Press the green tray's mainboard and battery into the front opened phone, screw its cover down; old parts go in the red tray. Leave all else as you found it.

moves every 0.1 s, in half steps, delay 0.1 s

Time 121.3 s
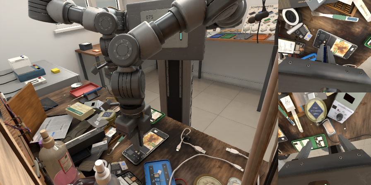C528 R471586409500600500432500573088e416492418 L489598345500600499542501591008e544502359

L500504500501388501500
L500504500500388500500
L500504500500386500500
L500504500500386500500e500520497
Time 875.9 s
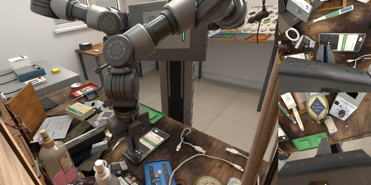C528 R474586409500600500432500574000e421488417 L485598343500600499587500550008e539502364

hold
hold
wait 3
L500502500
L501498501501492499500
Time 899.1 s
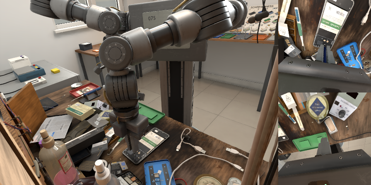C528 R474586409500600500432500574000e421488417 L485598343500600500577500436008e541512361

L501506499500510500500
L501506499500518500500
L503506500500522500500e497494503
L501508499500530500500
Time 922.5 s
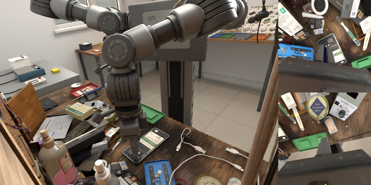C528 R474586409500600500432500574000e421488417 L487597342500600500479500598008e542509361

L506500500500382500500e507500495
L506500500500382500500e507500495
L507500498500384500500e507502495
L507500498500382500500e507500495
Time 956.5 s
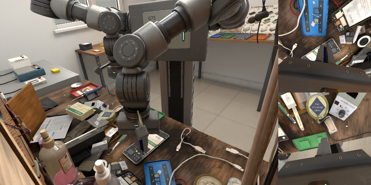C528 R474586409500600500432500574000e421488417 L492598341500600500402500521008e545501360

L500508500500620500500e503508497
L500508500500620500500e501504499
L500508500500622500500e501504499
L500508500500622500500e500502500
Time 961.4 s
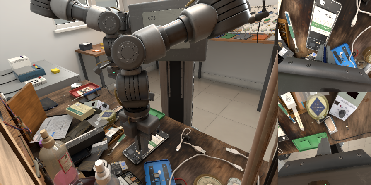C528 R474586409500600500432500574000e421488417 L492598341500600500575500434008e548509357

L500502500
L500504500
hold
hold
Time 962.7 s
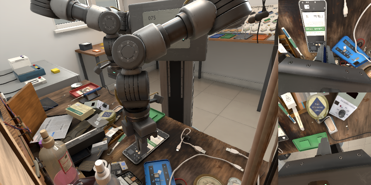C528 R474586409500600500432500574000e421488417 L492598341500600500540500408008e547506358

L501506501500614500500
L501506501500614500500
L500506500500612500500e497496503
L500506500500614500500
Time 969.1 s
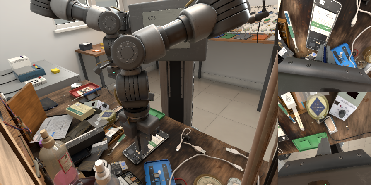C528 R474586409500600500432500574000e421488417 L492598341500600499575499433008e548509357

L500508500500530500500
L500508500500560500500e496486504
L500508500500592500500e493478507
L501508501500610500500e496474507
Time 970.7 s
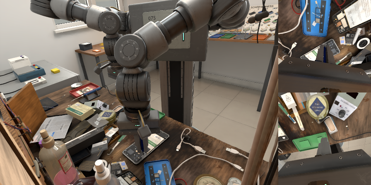C528 R474586409500600500432500574000e421488417 L492598341500600500400500508008e546500360

L501508501500502500500
hold
hold
L500508500501548499500e499510499
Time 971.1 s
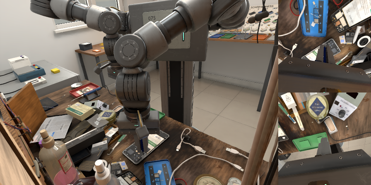C528 R474586409500600500432500574000e421488417 L492598341499600500401500510008e546500360

L501508501501596499500e499510499
L501508501500618500500e500510497
L501508501500620500500e501504499
L501508501500622500500e499506499
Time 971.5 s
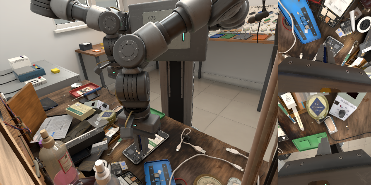C528 R474586409500600500432500574000e421488417 L492598341500600500425500566008e546501360

L501508501501620499500e496504502
L501508501501622499500e496504502
L501508501501620499500e496504502
L501508501500620500500e500508497
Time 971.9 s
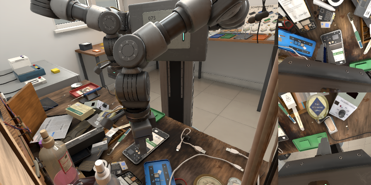C528 R474586409500600500432500574000e421488417 L492598341500600500490500599008e545501360

L501508501500622500500e499506499
L501508501501620499500e500504500
L501508501501614499500e497506500
L501508501501574499500
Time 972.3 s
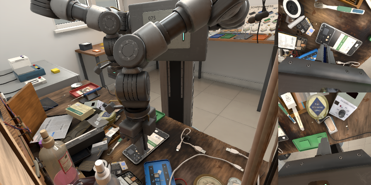C528 R474586409500600500432500574000e421488417 L492598341500600499574500567008e545501360

L501508501501532499500
hold
hold
hold
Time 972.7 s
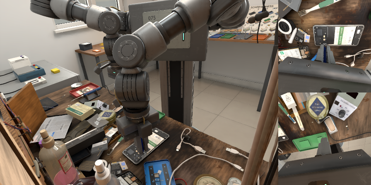C528 R474586409500600500432500574000e421488417 L492598341500600500587500548008e545501360

L501502501
L501498501500494500500
L501498501500454500500
L500498500500410500500
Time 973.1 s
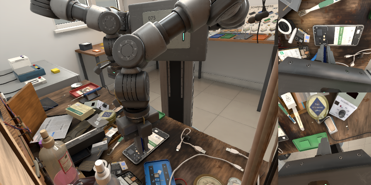C528 R474586409500600500432500574000e421488417 L492598341501600500587500550008e545501360

L500500500500388500500
L500500500500382500500
L501500501500382500500
L500498500500380500500
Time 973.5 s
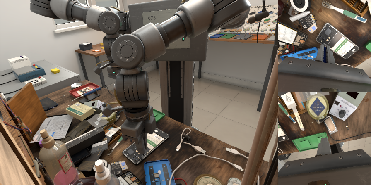C528 R474586409500600500432500574000e421488417 L492598341501600500533500594008e547506358

L500500500500382500500e504516496
L500500500500384500500e500500500
L500500500500384500500e504496498
L499498501500380500500e500500500
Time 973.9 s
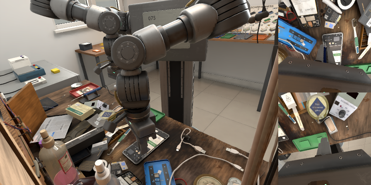C528 R474586409500600500432500574000e421488417 L492598341500600501452499588008e548509357

L501500501500380500500e500500500
L500500500499380499500e499496501
L500500500499382499500e500500500
L499500501500382500500e500500500
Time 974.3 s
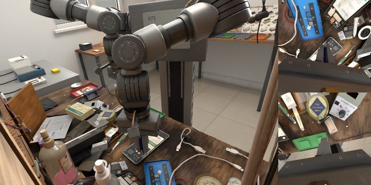C528 R474586409500600500432500574000e421488417 L492598341500600500402500522008e548508357

L500500500500380500500e500502500
L501498499500380500500e500500500
L500500500500382500500e500500500
L500500500500382500500e500500500
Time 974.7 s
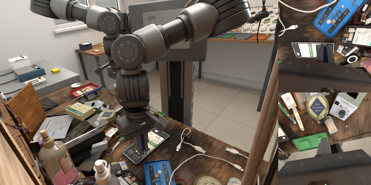C528 R474586409500600500432500574000e421488417 L492598341500600500419500441008e548509357

L500500500500382500500e500500500
L500500500500382500500e500500500
L500500500500380500500e499496501
L501500501500382500500e500500500
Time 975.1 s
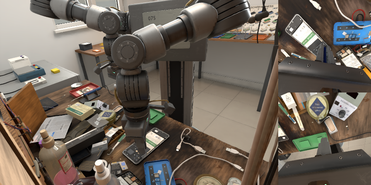C528 R474586409500600500432500574000e421488417 L492598341500600500490500401008e548509357

L501498501500382500500e501504499
L500500500500388500500e500500500
L499504499500428500500
L500506500500472500500
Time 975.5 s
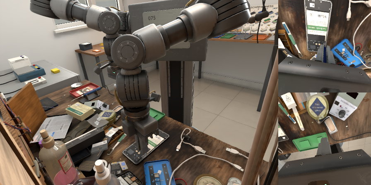C528 R474586409500600500432500574000e421488417 L492598341500600500572500430008e547509357

hold
hold
L500504500500508500500
L500506500500516500500
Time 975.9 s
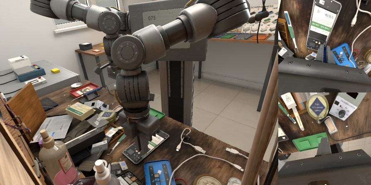C528 R474586409500600500432500574000e421488417 L492598341500600500575500434008e548509357

L501506501500522500500
L501508501500532500500
L500508500500566500500e495482506
L499508501501602499500
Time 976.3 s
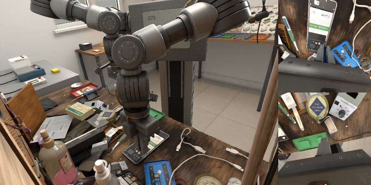C528 R474586409500600500432500574000e421488417 L492598341500600499561500421008e548507358

L500508503501622499500
L501508501500626500500
L501508501500628500500
L501508501500628500500e497494503
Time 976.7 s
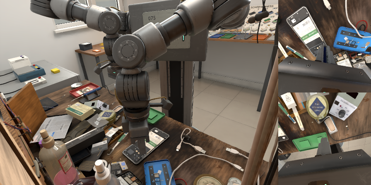C528 R474586409500600500432500574000e421488417 L492598341499600499482499402008e546501360

L501508501501628499500e496504502
L501508501501628499500e497506500
L501508501500628500500e496500502
L501508501500628500500e497504500
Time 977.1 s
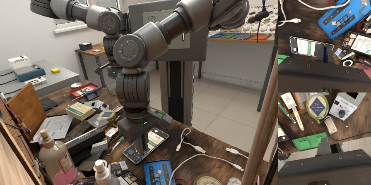C528 R474586409500600500432500574000e421488417 L492598341500600500418500443008e546501360

L501508501500628500500e499508499
L501508501500630500500e499508499
L501508501500628500500e497504500
L501508501500628500500e497504500
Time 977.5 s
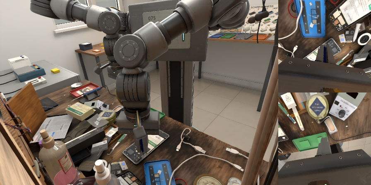C528 R474586409500600500432500574000e421489417 L492598341500600500404500528008e546501360

L501508501501628499500e496504502
L501508501501630499500e496504502
L501508501500628500500e497504500
L501508501500626500500e501504499
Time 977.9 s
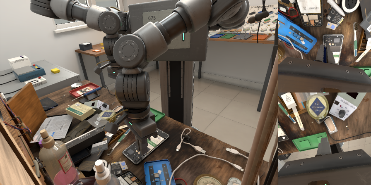C528 R474586409500600500432500574000e421488417 L492598341500600500462500593008e545501360

L501508501500628500500e499508499
L501508501501630499500e497506500
L501508501501628499500e497506500
L501508501501620499500e497506500
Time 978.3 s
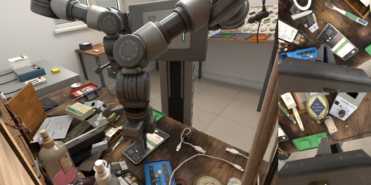C528 R474586409500600500432500574000e421488417 L492598341500600500548500588008e546501360

L501508501500578500500e499506499
L501508501500532500500
hold
hold
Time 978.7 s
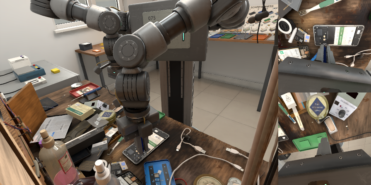C528 R474586409500600500432500574000e421488417 L492598341500600499587500549008e546501360

L501508501501502499500
L501506501
L500500500
L500498500500476500500
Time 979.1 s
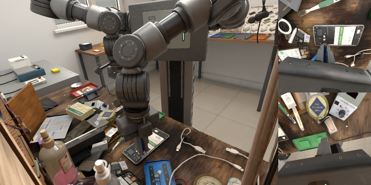C528 R474586409500600500432500574000e421488417 L492598341500600500587500549008e545501360

L501498501500432500500
L501498501500396500500
L500498500500384500500
L500500500500382500500
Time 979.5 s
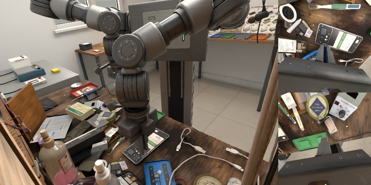C528 R474586409500600500432500574000e421488417 L492598341500600500561500579008e546503359

L500500500500380500500
L501500501500382500500e505518494
L500500500500382500500e501506499
L500500500500382500500e500500500
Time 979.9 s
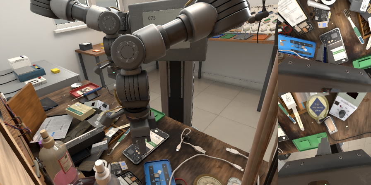C528 R474586409500600500432500574000e421488417 L492598341500600501481500598008e548509357

L499500501500382500500e500500500
L499500501500382500500e500500500
L500500500500382500500e500500500
L500500500500382500500e500500500
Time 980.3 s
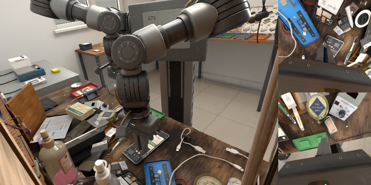C528 R474586409500600500432500574000e421488417 L492598341500600501414500551008e548509357

L500498500500382500500e500498500
L501498501500382500500e500498500
L501500501500380500500e501504499
L500500500500382500500e500500500
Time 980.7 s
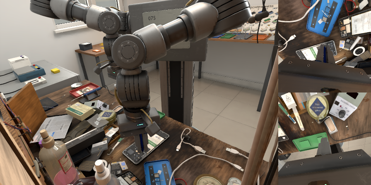C528 R474586409500600500432500574000e421488417 L492598341500600500405500470008e548508357

L500500500500382500500e500500500
L500500500500382500500e500500500
L500500500500382500500e500502500
L501500499500380500500e499496501
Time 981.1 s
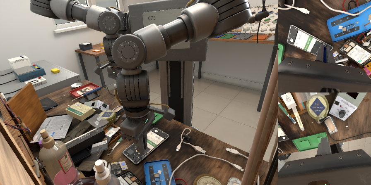C528 R474586409500600500432500574000e421488417 L492598341499600500459500409008e548509357

L500500500500380500500e500502500
L500500500500380500500e500500500
L500500500500382500500e500502500
L500500500500406500500e499496501
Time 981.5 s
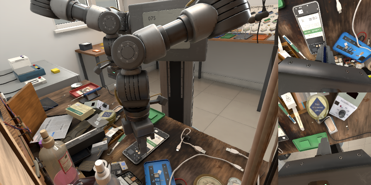C528 R474586409500600500432500574000e421488417 L492598341500600499541499409008e548509357

L500504500501452501500
L500504500
L501504501500498500500
hold
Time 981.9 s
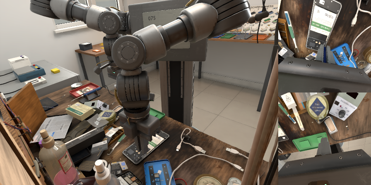C528 R474586409500600500432500574000e421488417 L492598341500600500575500434008e548509357

hold
L500504500501510499500
L500506500501518499500
L500508500500522500500
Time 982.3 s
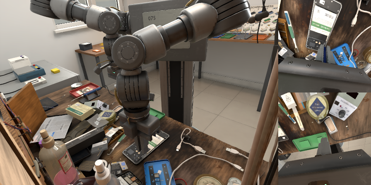C528 R474586409500600500432500574000e421488417 L492598341500600499574500433008e548509357

L501508501500530500500
L500508500500566500500
L500508500500602500500e493478507
L501508501500622500500e491470510
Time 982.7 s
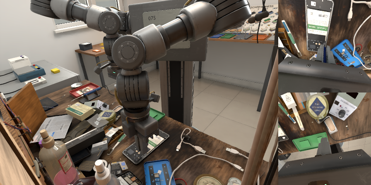C528 R474586409500600500432500574000e421488417 L492598341500600499554500416008e547507358

L501508501500628500500e489472512
L501508501500628500500e489484509
L501508501500630500500e494496503
L501508501500628500500e496500502
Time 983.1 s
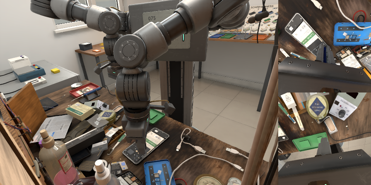C528 R474586409500600500432500574000e421489417 L492598341499600500471500404008e546501360

L501508501500628500500e496502502
L501508501499628499500e496504502
L500508500499628499500e497508500
L500508500500628500500e499508499
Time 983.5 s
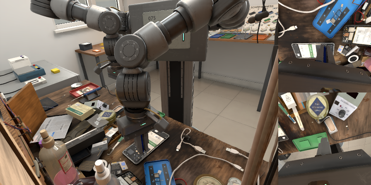C528 R474586409500600500432500574000e421488417 L492598341499600500407499463008e546501360

L500508500501628499500e499510499
L500508500500628500500e499506499
L500508500500628500500e500502500
L500508500500628500500e500502500
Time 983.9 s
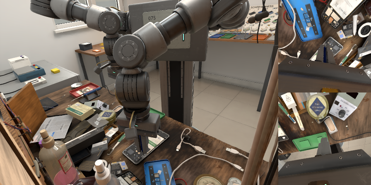C528 R474586409500600500432500574000e421488417 L492598341500600500412500548008e546501360

L500508500500628500500e497506500
L500508500500628500500e501504499
L500508500500628500500e501504499
L500508500500628500500e497504500
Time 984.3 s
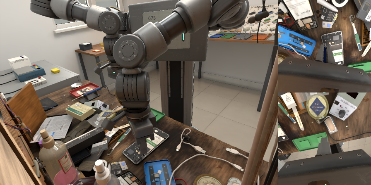C528 R474586409500600500432500574000e421488417 L492598341500600500482500598008e546501360

L500508500501628499500e500504500
L500508500501628499500e497508500
L501508501500620500500e499506499
L501508501500578500500e499506499
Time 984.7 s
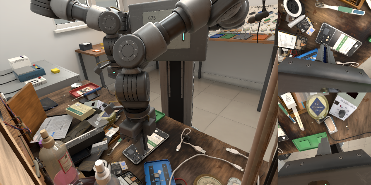C528 R474586409500600500432500574000e421488417 L492598341500600500573500568008e545501360

L501508501500534500500
hold
hold
hold
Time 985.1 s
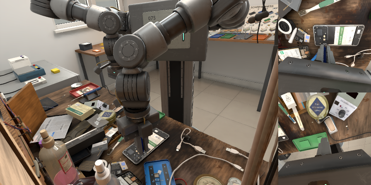C528 R474586409500600500432500574000e421488417 L492598341500600499587501549008e546501360

L501502501
L500498503501494499500
L499498501501454499500
L499498501500412500500
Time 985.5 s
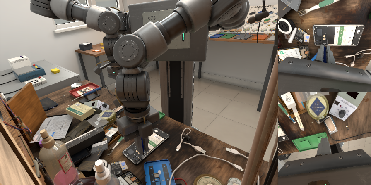C528 R474586409500600500432500574000e421488417 L492598341500600500587500550008e546501360

L500500500500388500500
L501500499500382500500
L501500499500382500500
L501500501500384500500
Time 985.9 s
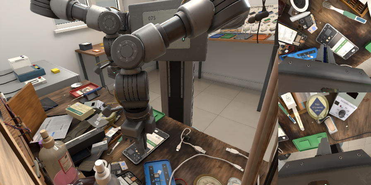C528 R474586409500600500432500574000e421488417 L492598341500600500522500597008e547507358

L500500503500382500500e503510497
L500500500500382500500e500500500
L500498500500382500500e500498500
L500500500500382500500e500498500
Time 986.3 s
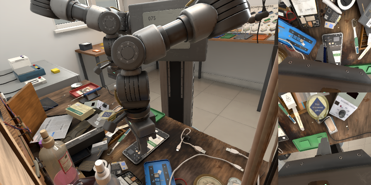C528 R474586409500600500432500574000e421488417 L492598341500600501451500587008e548509357

L500500500500382500500e500498500
L500500500500382500500e500500500
L499498501500382500500e500502500
L501500501500382500500e500500500
